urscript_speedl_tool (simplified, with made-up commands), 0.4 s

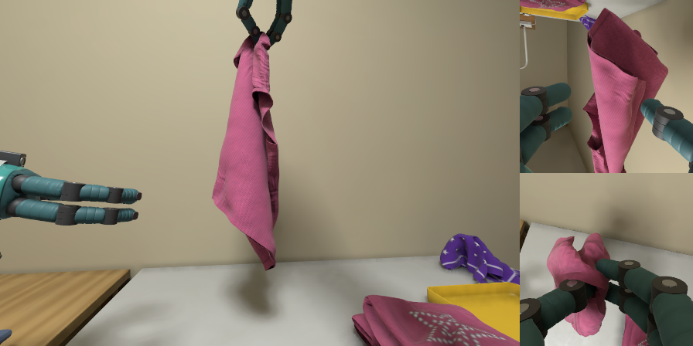R 10 -258 421, -7 77 63, 94 -16 30, 0, tips 0 -13 143, 12 -1 145, -12 0 146. L -178 37 286, 85 16 50, -51 -1 86, 59, tips 0 39 145, 12 -38 146, -12 -38 146. Base. Head -6 0. Camera 310, 0 0 100, 100 0 0

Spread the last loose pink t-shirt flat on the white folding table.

right: speedl(in_tool([0.001, 0.005, 0.003, 0.01, 0.00, 0.48]), a=5)
right: rq_move(255)
right: set_thumb([0.000, 0.000, 0.000])
right: set_index([0.000, 0.000, 0.000])
right: set_middle([0.000, 0.000, 0.000])
left: speedl(in_tool([0.000, 0.000, 0.000, 0.00, 0.00, 0.00]), a=5)
left: rq_move(134)
left: set_thumb([0.000, 0.000, 0.000])
left: set_index([0.000, 0.000, 0.000])
left: set_middle([0.000, 0.000, 0.000])
set_base([0.000, 0.000, 0.000])
set_head([0.00, 0.00])
